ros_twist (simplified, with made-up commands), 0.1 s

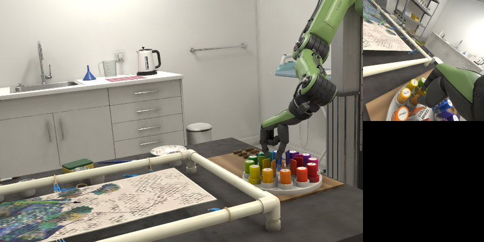R 335 -590 104, -6 -9 -99, -78 -62 11, 5, tips 15 32 125, 16 62 126, 6 43 73, -10 41 66. Base. Camera 1370 -1036 450, -96 18 -21, 20 98 -7

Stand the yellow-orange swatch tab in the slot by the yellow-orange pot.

twist: {linear: {x: 0.000, y: 0.000, z: 0.000}, angular: {x: 0.00, y: 0.00, z: 0.00}}
gripper: {position: 0.005}
thumb: {thumb_x: 0.000, thumb_y: 0.000, thumb_z: 0.000}
index: {index_x: 0.000, index_y: 0.000, index_z: 0.000}
middle: {middle_x: 0.000, middle_y: 0.000, middle_z: 0.000}
ring: {ring_x: 0.000, ring_y: 0.000, ring_z: 0.000}
cmd_vel: {linear: {x: 0.000, y: 0.000}, angular: {z: 0.00}}
